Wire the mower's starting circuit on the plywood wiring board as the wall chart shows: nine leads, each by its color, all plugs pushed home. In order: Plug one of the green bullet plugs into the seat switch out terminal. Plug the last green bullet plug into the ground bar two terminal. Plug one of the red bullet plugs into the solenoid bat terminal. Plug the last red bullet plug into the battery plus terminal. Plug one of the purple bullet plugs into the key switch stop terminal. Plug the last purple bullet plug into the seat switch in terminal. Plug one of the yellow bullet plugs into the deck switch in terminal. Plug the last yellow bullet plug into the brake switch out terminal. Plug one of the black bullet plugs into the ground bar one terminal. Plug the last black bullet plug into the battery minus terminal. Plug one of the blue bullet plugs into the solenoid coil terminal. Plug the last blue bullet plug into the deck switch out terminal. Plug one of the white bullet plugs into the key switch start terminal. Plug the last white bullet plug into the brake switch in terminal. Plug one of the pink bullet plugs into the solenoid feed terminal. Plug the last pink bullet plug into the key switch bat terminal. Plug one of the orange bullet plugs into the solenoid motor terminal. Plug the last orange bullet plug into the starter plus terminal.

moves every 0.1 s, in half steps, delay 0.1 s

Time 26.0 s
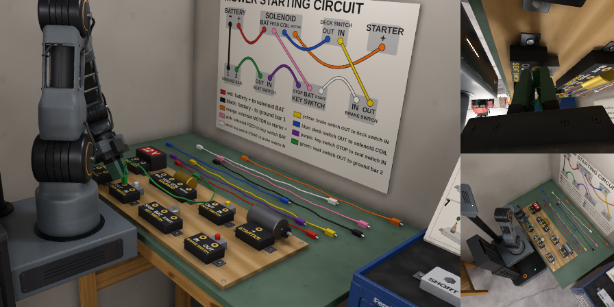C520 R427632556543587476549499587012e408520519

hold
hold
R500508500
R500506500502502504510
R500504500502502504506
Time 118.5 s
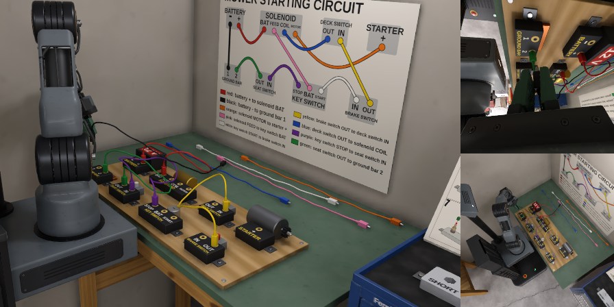C520 R397613588542588477549500587012e398526532

R518556488
R521570485
R518562488
R510542495
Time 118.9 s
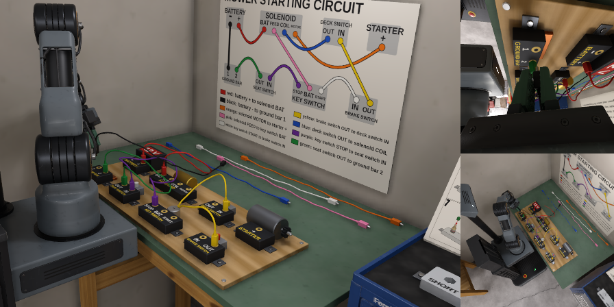C520 R400624586543587477549500587012e398528535

R504524498
R501514498
R501510498
R500512500
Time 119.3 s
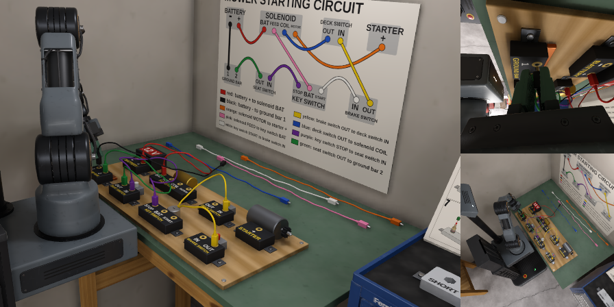C520 R401630585542587477549500587012e397529538

R499514502
R500518500
R500518500
R501520498
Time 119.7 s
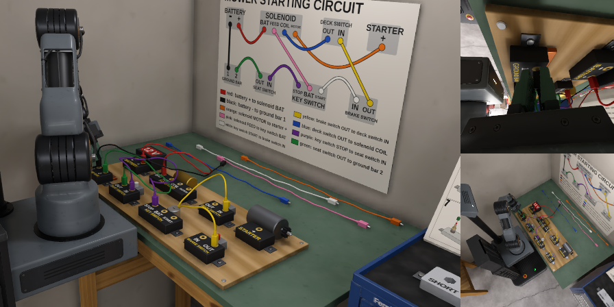C520 R401632586543587477549499587012e397531539

R501518498
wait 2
R501508498
R501506498501500503510
R501504498501500503506
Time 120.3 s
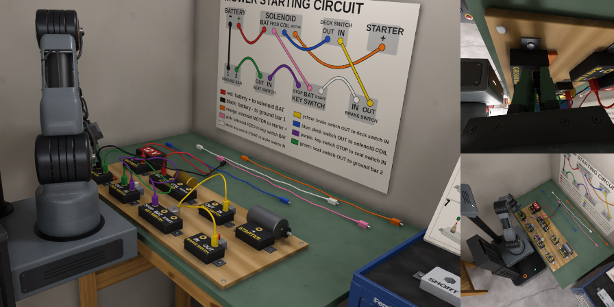C520 R401633586543587477549499587012e397531540

hold
hold
R498498499
R496488502
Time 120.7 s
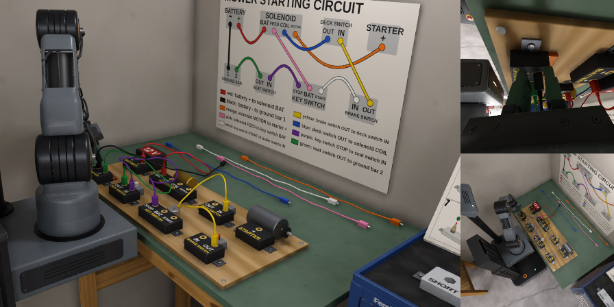C520 R401634585543587477549500587018e397531540

R493476503
R491458506
R491440506502502501500
R500418507504506505500
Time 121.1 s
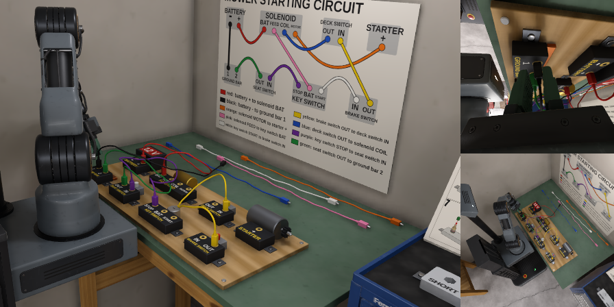C520 R400625587542588477549499587018e398528536

R516408508507514512506
R542420513515526524500
R564438519523538534500
R577452521531544537500
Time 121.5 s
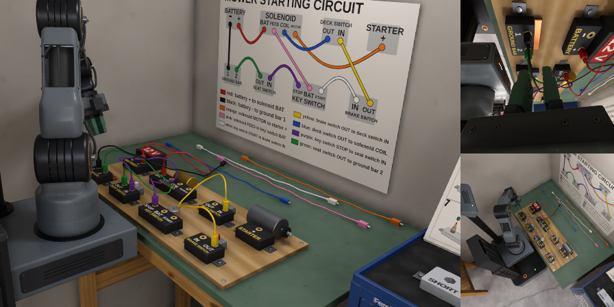C520 R405610589528594480560499580021e403523527

R585460524537546535500
R595474526537544531500
R609484530539544528500
R623496531541544524500
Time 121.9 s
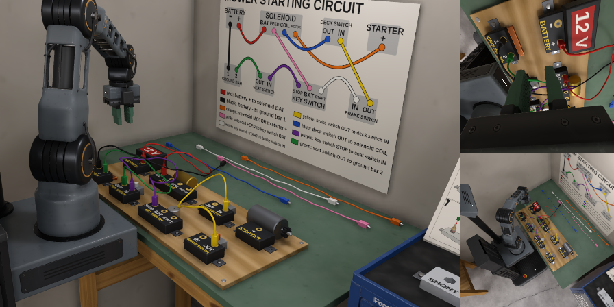C520 R427603595497600505586500552024e413519517

R629504528544542521500
R634510529544542516500
R633512531545542512500
R626512529545542508500
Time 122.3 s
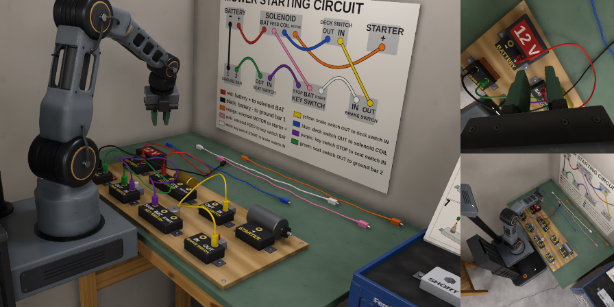C520 R454604601490592538597501523024e421520517

R617514525547542504500
R595514518542538501500
R575514513537534498500
R556514510533530497500
